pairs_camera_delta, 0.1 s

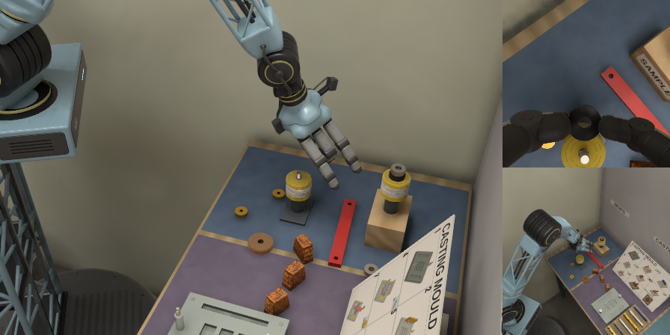R 149 -35 1345, 35 62 70, 50 51 -70, 25, tips 0 -27 158, 30 97 175, 0 21 161, -30 96 175. Camera 1842, -1 -77 -64

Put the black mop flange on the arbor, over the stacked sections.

position x=-5 y=+8 z=-1 rotation rx=-0.1 ry=+0.4 rz=+0.3 grip=-15 thumb thumb_x=+0 thumb_y=+3 thumb_z=-1 index index_x=+0 index_y=+8 index_z=-4 middle middle_x=+0 middle_y=-4 middle_z=-2 ring ring_x=+0 ring_y=+9 ring_z=-4
